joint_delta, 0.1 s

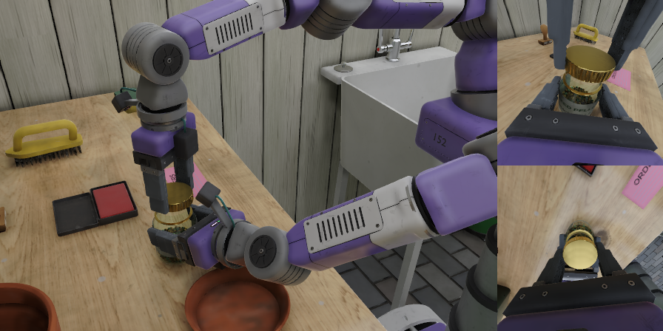R joints 6 75 26 32 -45 80 -117, 645 -168 124, 0 0 -100, -77 -63 0, 59. L joints 5 93 26 52 62 30 43, 646 -169 59, 39 -88 -27, -91 -41 0, 71. Torso joints 366. Camera 778 425 544, -34 -78 -53, -91 41 -1

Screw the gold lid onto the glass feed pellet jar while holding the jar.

R500500500500500500500490 L500500500500500500499490
